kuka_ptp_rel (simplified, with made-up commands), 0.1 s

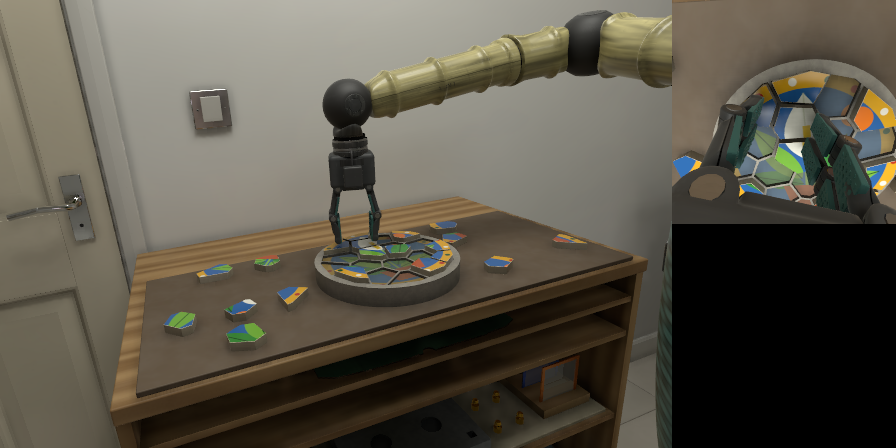R joints 101 31 77 105 97 81 -74, 708 -25 80, 0 0 -100, -56 -83 0, 55. Torso joints 634. Base. Camera 74 440 343, 79 -53 -30, -57 -82 -7

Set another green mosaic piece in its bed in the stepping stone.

PTP_REL {A1 -0.75, A2 -2.34, A3 0.82, A4 -3.13, A5 -0.18, A6 0.55, A7 -2.31}
GRIP(62.6)
